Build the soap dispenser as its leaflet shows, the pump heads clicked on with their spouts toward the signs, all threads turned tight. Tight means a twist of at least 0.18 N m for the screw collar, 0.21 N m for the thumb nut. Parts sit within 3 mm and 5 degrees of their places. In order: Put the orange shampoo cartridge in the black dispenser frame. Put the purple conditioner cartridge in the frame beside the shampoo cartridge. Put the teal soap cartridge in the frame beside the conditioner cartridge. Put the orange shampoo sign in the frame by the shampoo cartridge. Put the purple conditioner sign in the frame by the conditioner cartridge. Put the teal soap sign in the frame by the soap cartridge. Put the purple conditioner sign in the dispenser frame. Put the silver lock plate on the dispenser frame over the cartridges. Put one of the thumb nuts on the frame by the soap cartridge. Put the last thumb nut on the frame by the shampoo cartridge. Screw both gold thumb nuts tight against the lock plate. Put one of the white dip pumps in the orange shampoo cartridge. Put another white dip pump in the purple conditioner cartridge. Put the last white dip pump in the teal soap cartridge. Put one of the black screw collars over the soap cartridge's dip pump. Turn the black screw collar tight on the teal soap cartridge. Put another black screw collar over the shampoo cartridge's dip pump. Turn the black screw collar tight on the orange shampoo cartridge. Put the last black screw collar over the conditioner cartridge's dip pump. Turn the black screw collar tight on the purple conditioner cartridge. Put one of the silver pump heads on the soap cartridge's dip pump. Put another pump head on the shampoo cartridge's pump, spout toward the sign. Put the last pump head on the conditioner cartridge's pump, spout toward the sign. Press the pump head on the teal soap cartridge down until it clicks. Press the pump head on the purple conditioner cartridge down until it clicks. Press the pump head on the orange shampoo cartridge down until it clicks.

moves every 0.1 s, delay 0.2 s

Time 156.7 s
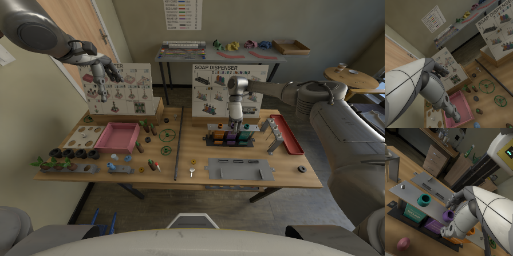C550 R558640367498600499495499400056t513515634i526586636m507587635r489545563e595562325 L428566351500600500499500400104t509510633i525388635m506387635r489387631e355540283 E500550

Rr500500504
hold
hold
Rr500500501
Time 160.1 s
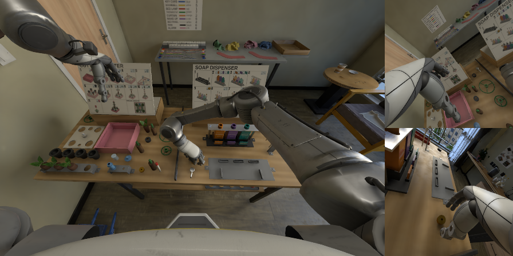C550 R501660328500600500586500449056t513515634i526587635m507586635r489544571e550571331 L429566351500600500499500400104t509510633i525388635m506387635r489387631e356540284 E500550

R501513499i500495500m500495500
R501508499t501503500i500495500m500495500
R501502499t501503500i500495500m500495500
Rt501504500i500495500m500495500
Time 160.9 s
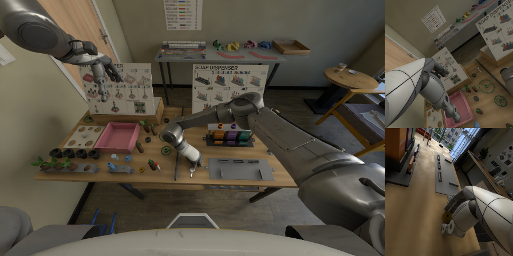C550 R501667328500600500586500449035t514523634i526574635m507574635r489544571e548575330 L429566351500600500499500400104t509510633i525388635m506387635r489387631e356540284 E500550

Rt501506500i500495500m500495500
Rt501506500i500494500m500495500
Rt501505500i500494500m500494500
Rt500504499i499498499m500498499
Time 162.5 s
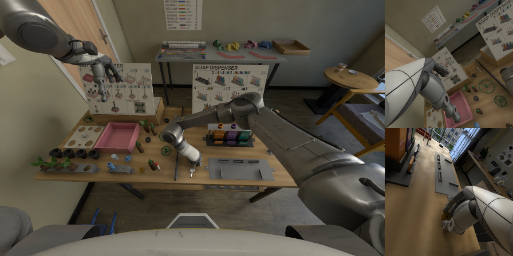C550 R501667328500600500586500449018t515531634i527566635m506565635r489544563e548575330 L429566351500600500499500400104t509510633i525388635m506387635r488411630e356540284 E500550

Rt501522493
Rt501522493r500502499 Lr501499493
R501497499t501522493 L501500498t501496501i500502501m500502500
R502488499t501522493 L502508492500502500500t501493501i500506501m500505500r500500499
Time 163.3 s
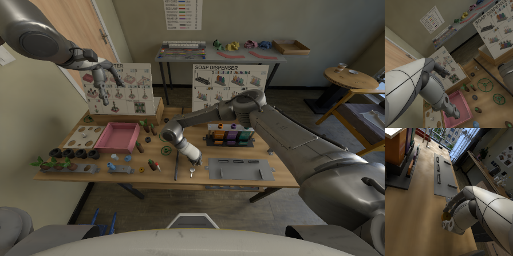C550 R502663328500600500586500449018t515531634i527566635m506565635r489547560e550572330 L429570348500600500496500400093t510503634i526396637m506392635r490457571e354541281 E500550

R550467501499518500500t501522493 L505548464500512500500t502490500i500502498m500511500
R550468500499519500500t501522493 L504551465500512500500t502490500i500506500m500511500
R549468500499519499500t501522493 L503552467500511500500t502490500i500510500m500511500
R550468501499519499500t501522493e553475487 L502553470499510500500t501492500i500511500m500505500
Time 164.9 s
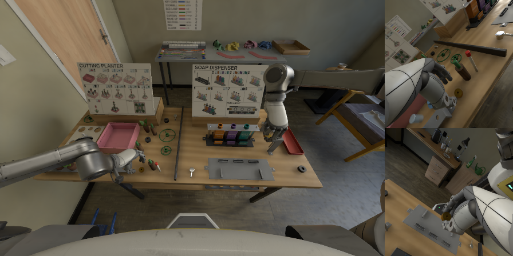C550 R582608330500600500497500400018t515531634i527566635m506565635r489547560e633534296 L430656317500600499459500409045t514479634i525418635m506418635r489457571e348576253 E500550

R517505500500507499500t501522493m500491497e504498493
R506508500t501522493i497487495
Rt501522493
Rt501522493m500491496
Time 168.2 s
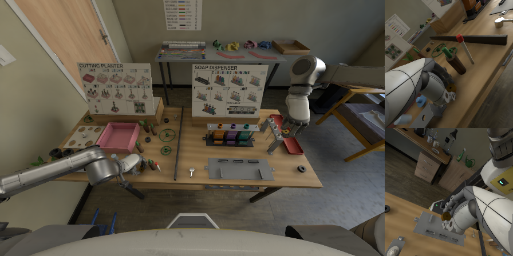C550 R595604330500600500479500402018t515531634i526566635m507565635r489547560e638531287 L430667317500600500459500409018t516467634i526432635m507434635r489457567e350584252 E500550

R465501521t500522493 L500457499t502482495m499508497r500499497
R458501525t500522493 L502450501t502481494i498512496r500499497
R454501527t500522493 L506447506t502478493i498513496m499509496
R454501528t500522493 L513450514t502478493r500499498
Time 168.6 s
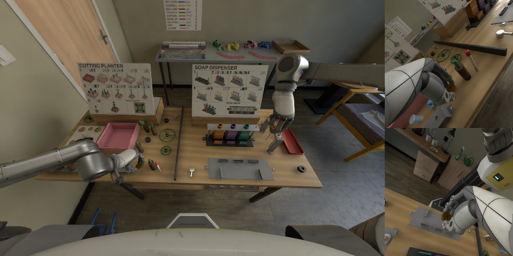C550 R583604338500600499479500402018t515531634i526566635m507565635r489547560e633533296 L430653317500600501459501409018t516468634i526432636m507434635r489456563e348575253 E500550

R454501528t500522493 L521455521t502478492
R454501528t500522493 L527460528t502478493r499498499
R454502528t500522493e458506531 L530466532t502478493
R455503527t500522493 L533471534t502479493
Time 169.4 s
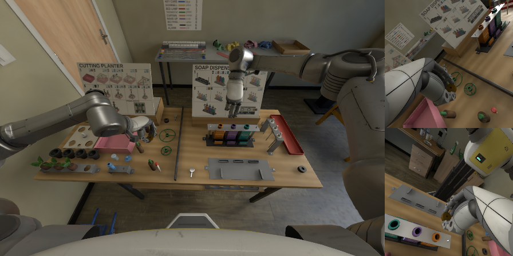C550 R545607362500600499479499402018t515531634i526566635m507565635r489547560e601541324 L451621339500600500459500409018t516467634i526432636m506434635r489453560e358573281 E500550

R500506499t500522493 L537478537t502479493i497513495m500508497
Rt500522493 L535478535t502479493
Rt500522493 L533481534t502479493e537500535
Rt500522493 L526490527t502478493e530503525
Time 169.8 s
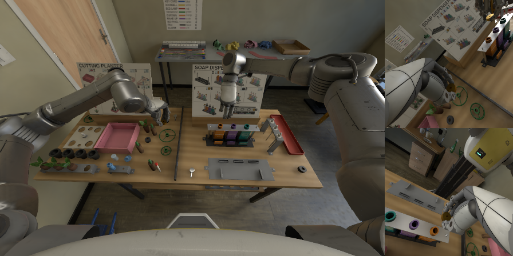C550 R542611364500600500479500402018t515531634i526566635m507565635r489547560e595544326 L466612355500600500458500409018t516467634i526432636m506434635r488453560e372575301 E500550

Rt500522493 L515504516t502479493e518507512
Rt500522493 L506509506t502479493
Rt500522493 L501505500t502479493
Rt500522493 Lt501479493
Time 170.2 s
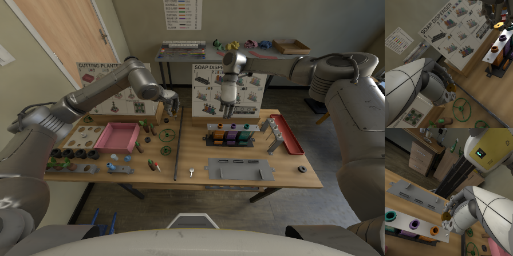C550 R542611364500600500479500402018t515531634i526566635m507565635r489547560e595544326 L475610365499600500458499409018t516467634i525432635m506434635r488453560e384575312 E500550

Rt500522493 L500500499t501479493
Rt500522493 Lt501479493
Rt500522493 Lt501479493 B500497500
Rt500522493 Lt501479493 B501487499
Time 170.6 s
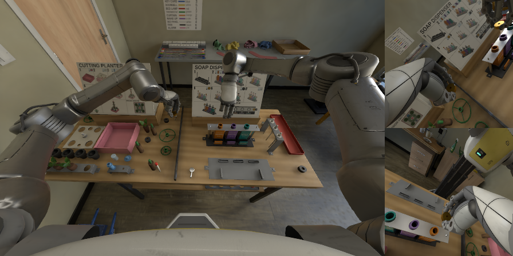C550 R542611364500600500479500402018t515531634i526566635m507565635r489547560e595544326 L476611366500600500459500409018t516467634i525432635m506434635r488453560e385576312 E500550

Rt500522493 Lt501479493 B502472498
Rt500522493 Lt501479493 B502459497
Rt500522493 Lt501479493 B503449496
Rt500522493 Lt501479493 B503442495
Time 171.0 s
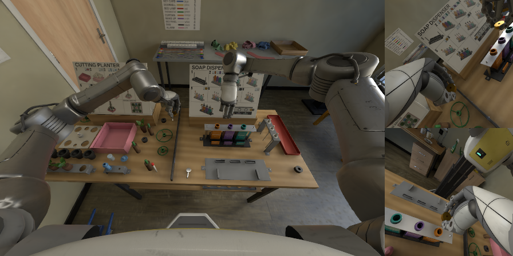C550 R543610364501600500479500402018t515531634i526566635m507565635r489547560e596544326 L477611366501600500458501409018t516467634i525432635m506434635r488453560e386576312 E500550

Rt500522493 Lt501479493 B504440495
Rt500522493 Lt501479493 B503441495
Rt500522493 Lt501479493 B503446495
Rt500522493 Lt501479493 B503456496
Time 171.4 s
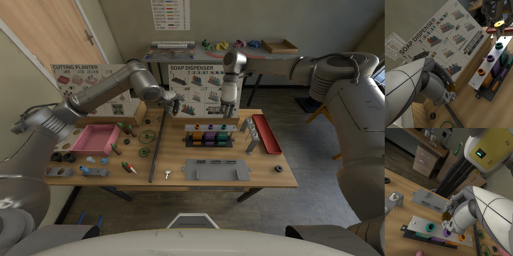C550 R541611364500600500479500402018t515531634i526566635m507565635r489547560e591544326 L476611366500600501459500409018t516467634i525432635m506434635r488453560e381576312 E500550

Rt500522493 Lt501479493 B502468497
Rt500522493 L496499499t501479493 B501481498
Rt500522493 Lt501479493
Rt500522493 Lt501479493
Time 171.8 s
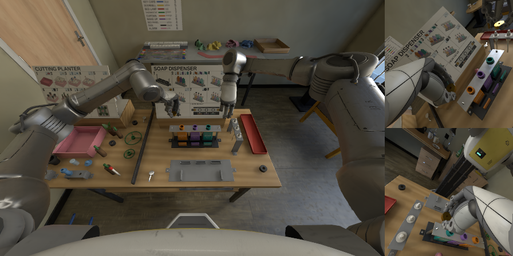C550 R541611364500600500479500402018t515531634i526566635m507565635r489547560e592544326 L475611366499600500459500409018t516467634i525432635m506434635r488453560e382576312 E500550

Rt500522493 Lt500479493
Rt500522493 Lt500479493
R504500499t500522493 Lt500479493
Rt500522493 Lt500479493
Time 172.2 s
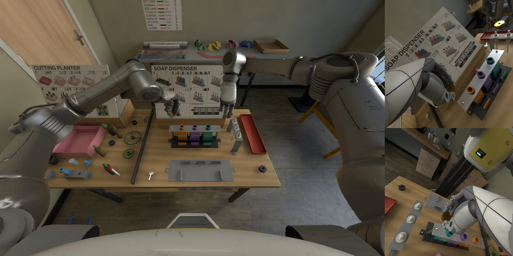C550 R542611364500600500479500402018t515531634i526566635m507565635r489547560e596544326 L476611366500600500459500409018t516467634i525432635m506434635r488453560e386576312 E500550

Rt500522493 Lt500479493
Rt500522493 Lt500479493
Rt500522493 Lt500479493
Rt500522493 Lt500479493
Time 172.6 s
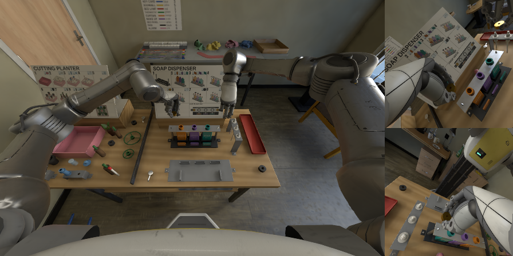C550 R542611364500600500479500402018t515531634i526566635m507565635r489547560e595544326 L476611366500600500459500409018t516467634i525432635m506434635r488453560e385576312 E500550

Rt500522493 L500499499500496500500t500479493
Rt500522493 L500500499500488500500t500479493
Rt500522493 L500502498500478500500t500479493
Rt500522493 L499503498500468500500t500479493m500507497
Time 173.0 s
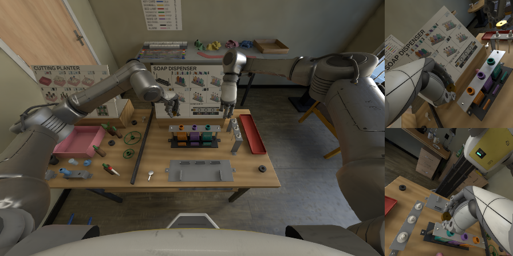C550 R542611364500600500479500402018t515531634i526566635m507565635r489547560e595544326 L476611366500600500463500407018t516467634i525432635m506434635r488453560e385576312 E500550

Rt500522493 L499503498500460500500t500479493e528500518
Rt500522493 L499503499500456501500t500479493e531484524
Rt500522493i497486495 L499503499500455501500t500479493e533470527
Rt500522493 L498503499500455501500t500479493e535464526
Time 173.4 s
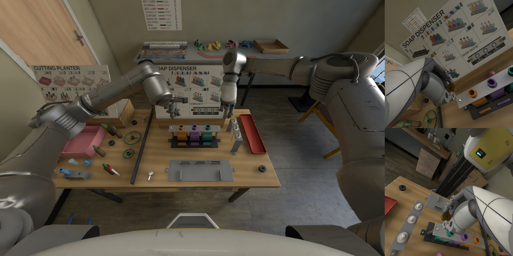C550 R542611364500600500479500402018t515531634i526566635m507565635r489547560e595544326 L475613366501600500512500401018t516467634i525432635m507434635r488453560e392577317 E500550

Rt500522493 L497504498500455501500t500479493e535468522
Rt500522493 L497503499500455501500t500479493e537472519
Rt500522493 L497503499500455501500t499479493e537468517
Rt500522493 L497503499499455501500t499479493e535467514
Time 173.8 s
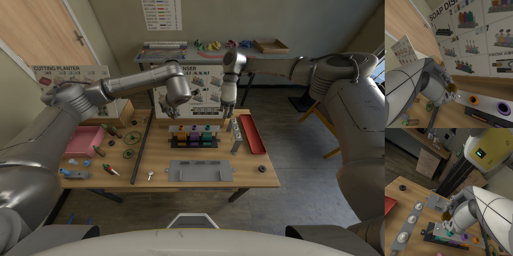C550 R542611364500600500479500402018t515531634i526566635m507565635r489547560e595544326 L474616365501600500571500429018t516467634i525432635m507434635r488453560e406564327 E500550

Rt500522493 L497503499499455500500t499479493e531474510
Rt500522493 L497503499500454500500t499479493e527482507
Rt500522493 L497503499500454500500t499479493e524493505
Rt500522493 L497504498499455500500t499479493e518497503
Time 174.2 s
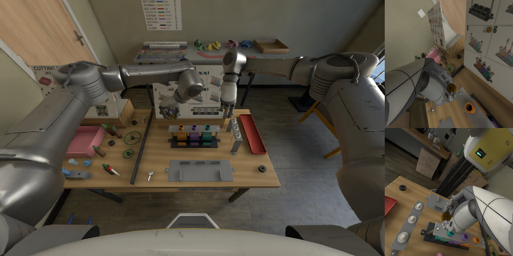C550 R542611364500600500479500402018t515531634i526566635m507565635r489547560e595544326 L473617365500600500599500488018t516467634i525432635m507434635r488453560e419552332 E500550

R499500498500496500500t500522493 L496505498499456500500t499479493i499514495e516494503
R498502499500488500500t500522493 L496504499499455500500t499479493e512492502
R496503499500478500500t500522493 L497503499500455499500t499479493e506491501
R495507499500467500500t500522493 L496504499500456499500t499479493i497513496e500494501
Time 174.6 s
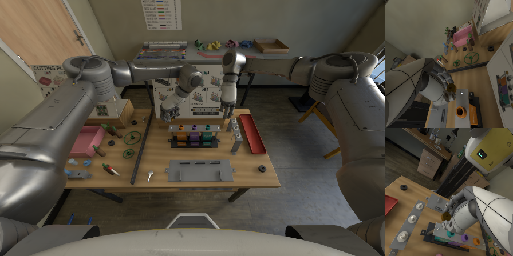C550 R542611363500600500484500401018t515531634i526566635m507565635r489547560e595544326 L472620365499600500585500553018t516467634i526433635m507434635r488453560e427548334 E500550

R494508499500460500500t500522493e467492510 L496504499500456499500t499479493e495498498
R493509499500456499500t500522493e466486509 L496504499500455499500t499479493e486508497
R493509500501455499500t500522493e467479507 L496504499500455499500t499479493
R494509500501455499500t500522493e471479505 L496505498500455499500t499479493
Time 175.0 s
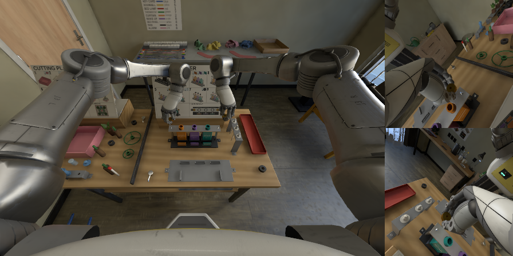C550 R540614364499600499533500406018t515531634i526566635m507565635r489547560e586541329 L471621365499600500534500594018t516467634i526432636m507434635r488453560e427544334 E500550

R495509499500455500500t500522493 L496506497500455499500t499479493
R495509499500455500500t500522493 L497506497501456499500t499479493e461516487
R495509500500455500500t500522493 L498508498501458499500t499479493
R495510500500455500500t500522493 L498510498500461499500t499479493
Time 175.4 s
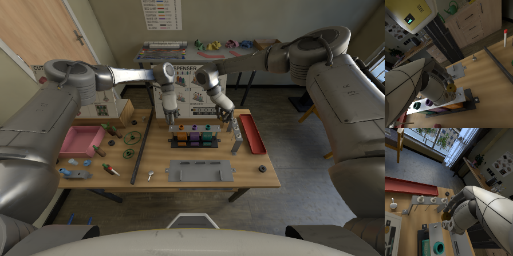C550 R538620364499600499585500447018t515531634i526566635m507565635r489547560e576533331 L470624365499600500468500595018t516467634i526432636m507434635r488453560e414550331 E500550

R496512500501456500500t500522493 L498513498500471498500t499479493
R496515499501460500500t500522493 L499514499501486498500t499479493
R497517499500470500500t500522493 L500513499501496499500t499479493
R499518499500485500500t500522493 Lt499479493
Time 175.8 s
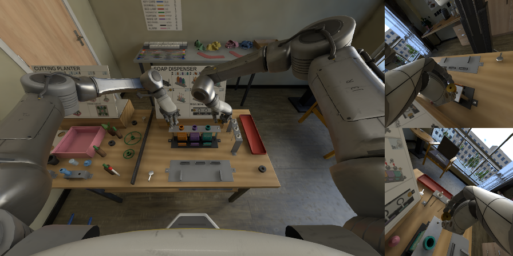C550 R536626365500600500599500511018t515531634i526566635m507565635r489547560e574529331 L469630365500600499427501568018t516467634i526432636m507434635r488453560e400555325 E500550

R501514499t500522493 L501501498t499479493i498514495
R501507499t500522493 Lt499479493
Rt499522493 Lt499479493
Rt499522493 Lt499479493
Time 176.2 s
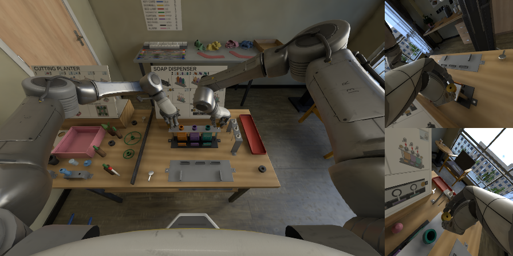C550 R535633365500600499595500531018t515531634i526566635m507565635r489547560e574531331 L469633365501600500426501567018t516467634i526432635m507434635r488453560e399557325 E500550

Rt499522493 Lt499479493
Rt499522493 Lt499479493
Rt499522493 Lt499479493
Rt499522493 Lt499479493
Rt499522493 Lt499479493
R501498498t499522493 L501499498t499479493
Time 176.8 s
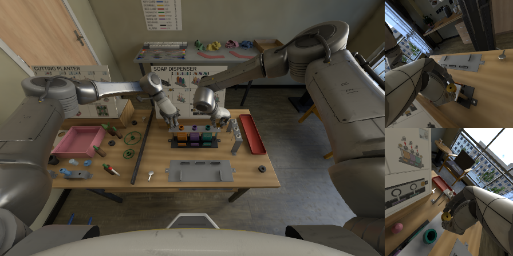C550 R535633365500600499595500530018t515531634i526566635m507565635r489547560e574531331 L469633365501600500426501567018t516467634i526433635m507434635r488453560e399557325 E500550

R502498498t499522493 Lt499479493
Rt499522493 Lt499479493
Rt499522493 L501499499t499479493m499507498
Rt499522493 Lt499479493
Rt499522493 Lt499479493
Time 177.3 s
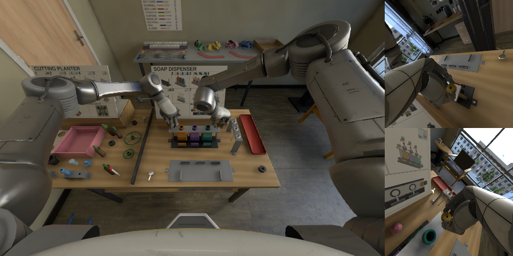C550 R535633365500600499595500530018t515531634i526566635m507565635r489547560e574531331 L469633365501600500426501567018t516467634i526433635m507434635r488453560e399558325 E500550

R502500498t499522493 Lt499479493m500507497
R503500498t499522493 Lt499479493
R503503498t499522493 Lt499479493
R501505498t499522493 Lt499479493
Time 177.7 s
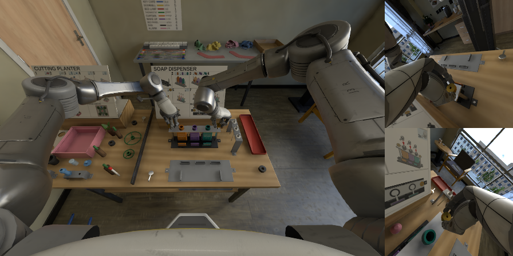C550 R536633365500600499595500530018t515531634i526566635m507565635r489547560e574531331 L469633365501600500426501567017t516467634i526433635m506435635r488453560e399558325 E500550

R500507499t499522493 Lt499479493
R500507499501500500500t499522493 Lt499479493
R501505499t499522493 Lt499479493
Rt499522493 Lt499479493
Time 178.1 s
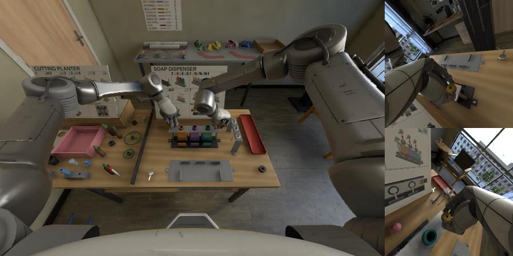C550 R536636365500600499595500530018t515531634i526566635m507565635r489547560e574533331 L469633365501600500426501567017t516467634i527433635m506435635r488453560e399558325 E500550

Rt499522493 Lt499479493
Rt499522493 Lt499479493
Rt499522493 L501499499t499479493
Rt499522493 L502499500t499479493
Rt499522493 L504500500t499479493
Rt499522493 L504502500499500500500t499479493
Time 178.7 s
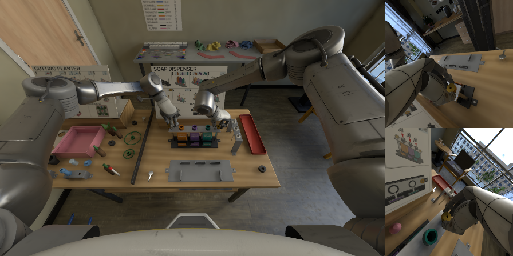C550 R536636365500600500595500530018t515531634i526565635m507565635r489547560e574533332 L469633365501600500426501567017t516467634i527433635m506435635r488453560e399558325 E500550

Rt499522493 L502505499t499479493
Rt499522493 L501507499t499479493
Rt499522493 L500507499t499479493i497514495
Rt499522493 L500504499t499479493
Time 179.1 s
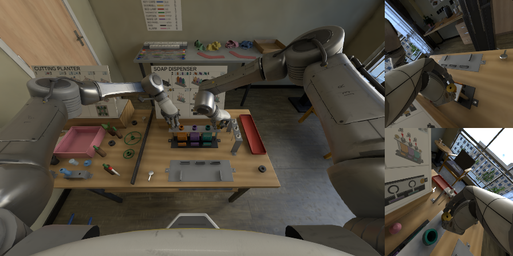C550 R536636365500600500595500530018t515531634i526565635m507565635r489547560e574533332 L470634366501600499426501567017t516467634i527433635m506435635r488453560e400559325 E500550

Rt499522493 L501501499t499479493
Rt499522493 Lt499479493
Rt499522493 Lt499479493
Rt499522493 L501499499t499479493
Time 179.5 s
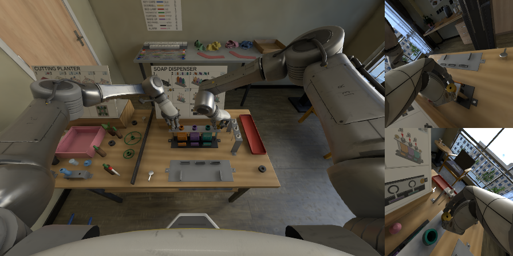C550 R536636365500600500595500530018t515531634i526565635m507565635r489547560e574533332 L470636366501600499426501567017t516468634i526433635m506435635r488453560e401560325 E500550

Rt499522493 Lt499479493
Rt499522493 Lt499479493
Rt499522493 Lt499479493
Rt499522493 Lt499479493
Rt499522493 Lt499479493
Rt499522493 Lt499479493
Rt499522493 Lt499479493
Rt499522493 Lt499479493
R501500499500506500500t499521493m500492496 L501499499500506500500t499480494m500505498
R501500498500516500500t499520494i497487496m500492497 L501500499501517500500t499481494i498513495
R501500498500530500500t499520494m500493497 L501500499501531500500t499482494
R500500498500545500500t499520494 L501500498500545501500t499482494
R500500498500554501500t499519494i497488495 L501499498500554501500t499483495i497513496m500505498
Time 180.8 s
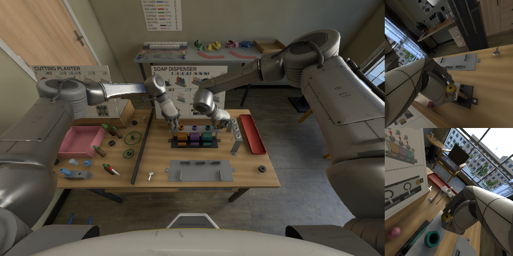C550 R536636365500600500599499514018t515531634i527565635m507565635r489547560e573535332 L470636366501600500439501579018t516467634i526432635m506434635r488453560e404560327 E500550

R499500498500556501500t499519494 L501499498500556501500t499483495
R499499498500557500500t499518494 L501499498501557501500t499483495
R499499499500556500500t499519494i497488496 L501499498501557501500t499483495
R499500499500556501500t499518495 L500499498500557501500t499484495
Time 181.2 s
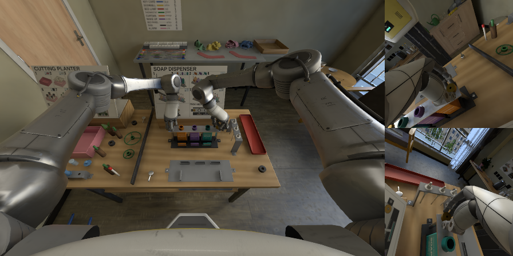C550 R535636364500600500580500440019t515531634i526566635m507565635r489547560e571545333 L470636365501600499512501599018t516467634i526432635m506434635r488453560e421558332 E500550

R498500499500556501500t499518495m500493497 L500499498500557502500t499484495
R498500499500556501500t499518495 L500499499501557501500t499484495e515475503
R499500500501556501500t499519495 L500499499500557501500t498484495
R499500500501556500500t499519495 L499499499500557500500t498484495
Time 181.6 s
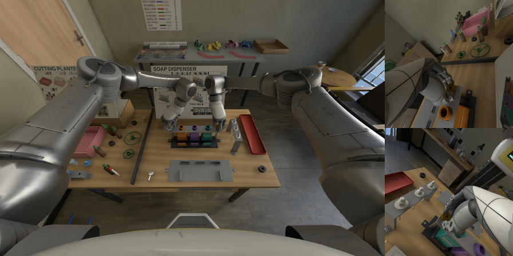C550 R535636364500600499509499400019t515531634i526566635m507565635r489547560e578556331 L470636365500600499582501557018t516467634i526432635m506434635r488453560e431550334 E500550

R499500500500556500500t499519495e544505483 L499499499500557500500t498484495
R499500501500550501500t499519494 L499499499501551500500t498484495
R500499500501539501500t499519495 L500499500500539500500t498484495e493481497
R500499500501524501500t499519495 L500499500500524500500t498484495
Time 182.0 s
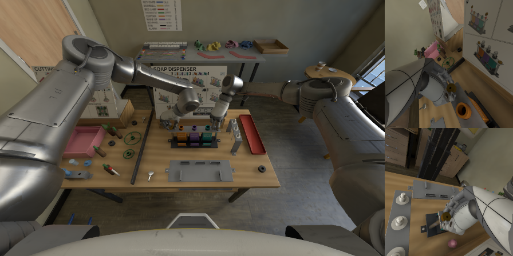C550 R535636365501600499432500426019t515530634i526566635m507565635r489547560e595559325 L469636365499600500598501478018t516467634i526432635m506434635r488453560e431538334 E500550

R499500500501510501500t499519494 L500499499500510500500t498484495
Rt499519494 Lt498484495m500505498
Rt499519494 Lt498484495
Rt499518494 Lt498484495
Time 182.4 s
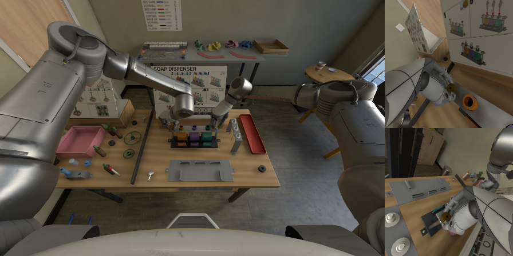C550 R535636365500600499413500450019t515531634i526566635m507565635r489547560e606558320 L469636365499600500587501450018t516467634i526432635m506434635r488453560e429532333 E500550

R500499499500498500500t499509498i498494498m500497499 L501499500500499499500t499492498i499507498m500503499
R502500499500496500500t500500501i500500501m500499500 L502499501500497498500t500499500i500501500m500501500
R502500499501489499500t500499500i500501500m500501500 L502499501500490498500t500501500i500499500m500499500
R502500499501481499500 L502499500500481499500i500499500
R501500499500469500500t500499499i500500499m500500499 L501500500500469500500t500500499i500499500m500499500
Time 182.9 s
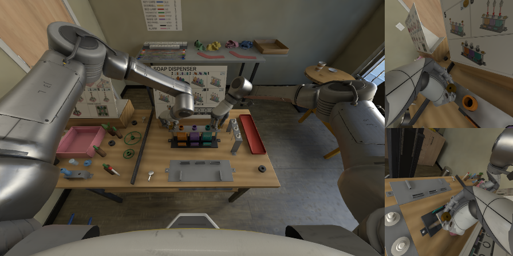C550 R535636365499600499415499448020t515530634i526567636m507566636r489547560e606558320 L470636365499600500588500452019t515468634i526432636m506434635r488453560e429532333 E500550

R501500499500455500500i500500499m500500499 L501500500500455500500t500500499i500499500
R500500499500447499500t499495500i500504499m500504499 L500500499500446500500t499504500i500495500m500496499
R500499499500445498500i499507499m500507499r500498505 L500500498500444500500m500495498r500502505
R499499499500444498500t500498501i499508500m500507500 L500500498501444500500i500496499m500495498r501503507
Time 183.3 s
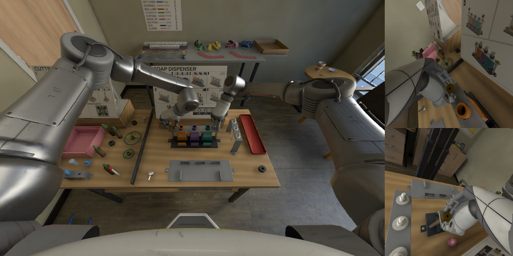C550 R535636365499600500446500416024t515529634i527569636m507569636r489547560e595559325 L470636366500600500600500494023t515470634i526430636m507430636r488453560e432538334 E500550

R499498498501444499500i499503500r500499506 L500499498501445500500t500501500i500498500m500497500r501503507
R498498498501445499500t500501500m500501500r500499506 L499499498500445499500m500500501r500501506
R499498498500444499500i500498500m500499500r500499505 L498500498500444499500r500500504
R499498499500444498500r500498504 L498500499500445499500
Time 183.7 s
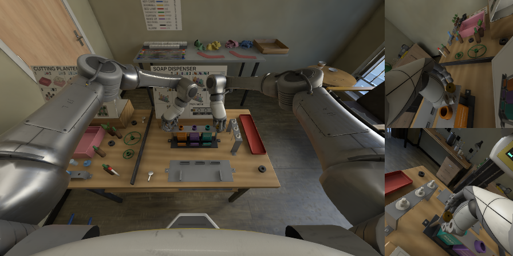C550 R535637365499600500525500403035t514526635i526577635m507576635r489545565e578555331 L470636365499600501572500570032t515473634i526425635m506424635r489456567e432550334 E500550

R499498498501444499500r500499502 L498500499500445499500
R499499498501444499500m500499500e493473501 L499500499500444499500r500500501e462512490
R500499498500445499500 L499499498500445500500
R500498498500451500500 L499498498501451500500
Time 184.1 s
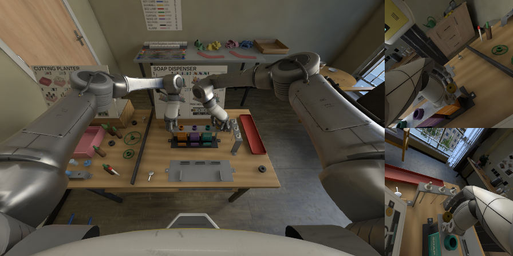C550 R535636365499600500588501453033t515526634i526575635m507575635r489543571e572545333 L470636365499600500497500600032t515473634i526425636m506425636r489456571e421558332 E500550

R500498498500463500500 L500499498501462499500
R501499499500477500500 L501499499501476498500
R501500499500490500500 L500500499500489499500
R501500499
